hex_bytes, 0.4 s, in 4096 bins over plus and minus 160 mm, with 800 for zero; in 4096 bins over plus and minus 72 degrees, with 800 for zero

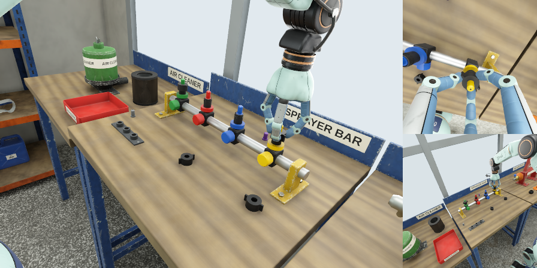R 195 268 496, -1 100 0, 51 0 -86, 25, tips 0 -20 146, 21 9 145, -14 11 144. Base. Camera 395, 4 50 87, 100 -8 0

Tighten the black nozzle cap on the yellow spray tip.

7CA7FE81A8027EC74FF0880072D8688FA87589A73988788B805802800
